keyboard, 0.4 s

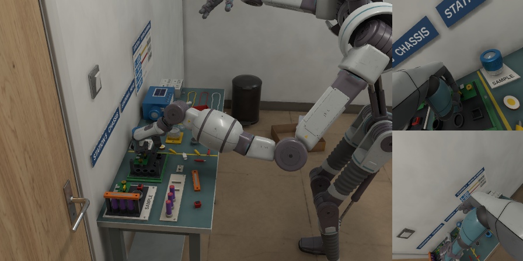R 71 434 1591, -53 51 -67, -62 30 72, 119, tips 21 -14 152, 30 130 154, 6 130 155. L -218 962 1377, -10 99 0, 99 10 3, 0, tips 24 -47 132, 28 -67 135, 9 -55 79. Base. Camera 1807, 0 52 85, 100 1 0

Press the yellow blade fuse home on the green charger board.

L> r1 s2 i6 l1 index 0 1 -1 middle 0 -1 -1
